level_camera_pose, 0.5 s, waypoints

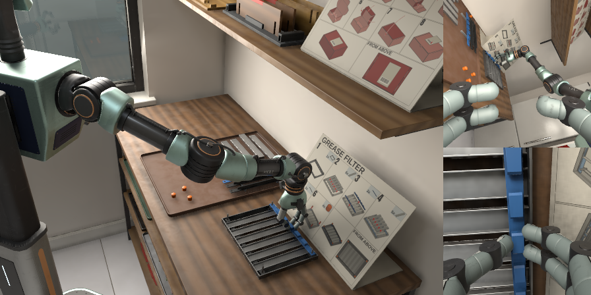R 251 938 1017, 4 100 2, 91 -5 41, 8, tips 0 -12 145, 12 13 146, -12 13 146. L -475 720 1358, 95 2 -33, -11 -92 -37, 33, tips 0 26 129, 12 -24 130, -12 -25 131. Base. Camera 974, 1 53 85, 100 -2 0
R563735504504600502591495541008t500500500i500500500m500500500 L381680590595502467489408463033t500500500i500500500m500500500 B500500500

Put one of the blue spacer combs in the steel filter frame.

R563736504504600502591495541000t500506498i500493497m500493497 Li500501500
